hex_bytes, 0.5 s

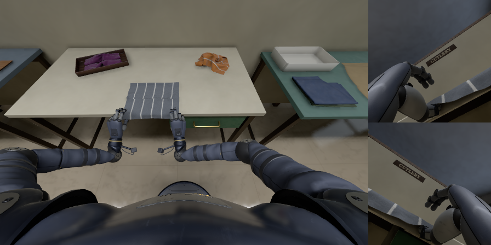R -58 552 408, -13 21 97, -3 -98 20, 39, tips 15 20 124, 23 74 125, 6 75 125, -10 40 66, -21 39 59. L -325 550 406, 8 19 98, -1 98 -19, 39, tips 15 -21 124, 23 -75 125, 6 -75 125, -10 -40 65, -21 -39 59. Base. Head 0 57. Camera 1403, 0 84 54, 100 0 0

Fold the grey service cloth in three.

80384C7ED800800800ADC7F27B581280080E8077FF7FC8107FF8018088027FB80C8027C77F77DE7E2811AE67F284B8168008068138008068137FE8018237FC80080F800800800800800
